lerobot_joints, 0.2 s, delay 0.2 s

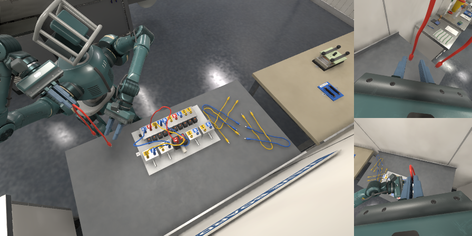R joints 152 49 -81 91 -82 109 46, 377 -268 1488, 75 -2 -66, -4 -100 -1, 5. L joints 128 -1 -108 75 -18 35 -38, 427 -239 1260, 2 -83 -56, -100 -2 0, 32. Torso joints 428. Base. Camera 814 -380 1955, -24 44 -87, 87 50 1
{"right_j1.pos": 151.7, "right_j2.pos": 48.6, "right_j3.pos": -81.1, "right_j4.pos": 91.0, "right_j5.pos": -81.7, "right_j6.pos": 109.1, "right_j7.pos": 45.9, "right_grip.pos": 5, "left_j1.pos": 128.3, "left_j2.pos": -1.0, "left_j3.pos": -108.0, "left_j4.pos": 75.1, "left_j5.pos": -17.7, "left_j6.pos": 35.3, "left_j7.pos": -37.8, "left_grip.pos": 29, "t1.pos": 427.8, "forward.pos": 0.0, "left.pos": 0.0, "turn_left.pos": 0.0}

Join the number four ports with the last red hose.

{"right_j1.pos": 151.7, "right_j2.pos": 48.6, "right_j3.pos": -81.0, "right_j4.pos": 91.0, "right_j5.pos": -81.7, "right_j6.pos": 109.1, "right_j7.pos": 46.0, "right_grip.pos": 0, "left_j1.pos": 126.4, "left_j2.pos": -4.2, "left_j3.pos": -108.4, "left_j4.pos": 71.6, "left_j5.pos": -18.1, "left_j6.pos": 35.3, "left_j7.pos": -38.1, "left_grip.pos": 29, "t1.pos": 427.8, "forward.pos": 0.0, "left.pos": 0.0, "turn_left.pos": 0.0}
